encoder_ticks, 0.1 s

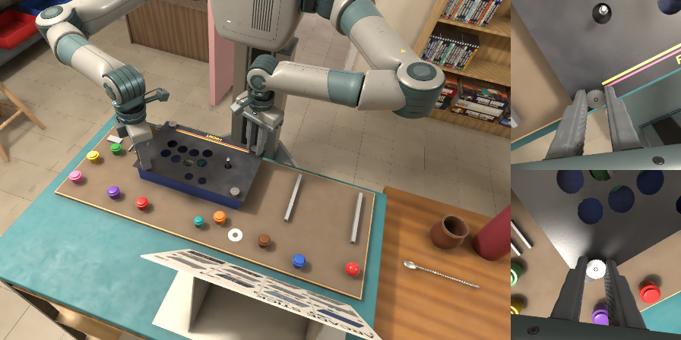R joints 77 28 -79 96 -101 96 107, 622 -118 85, 0 -1 -100, 65 76 0, 23. L joints 90 39 -100 130 -97 83 -107, 452 149 85, 0 0 -100, -32 -95 0, 23. Torso joints 714. Base. Camera 1128 320 825, -62 -15 -77, -32 94 8
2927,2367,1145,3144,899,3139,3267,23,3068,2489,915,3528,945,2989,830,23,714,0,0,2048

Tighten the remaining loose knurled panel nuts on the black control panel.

2919,2365,1157,3143,893,3148,3439,14,3071,2488,912,3529,947,2986,666,14,714,0,0,2048
